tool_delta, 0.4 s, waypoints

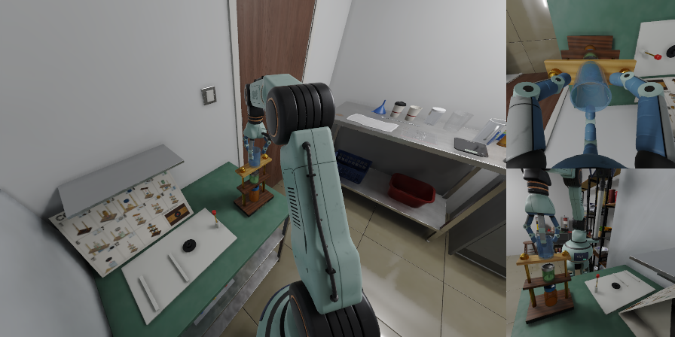R 6 439 640, -1 100 0, -97 -1 -23, 66, tips 0 -41 146, 36 20 147, -35 20 146. Base. Camera 781, 0 64 77, 100 0 0

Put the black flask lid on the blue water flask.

R506510443500500500502t500499500i500501500m498501500
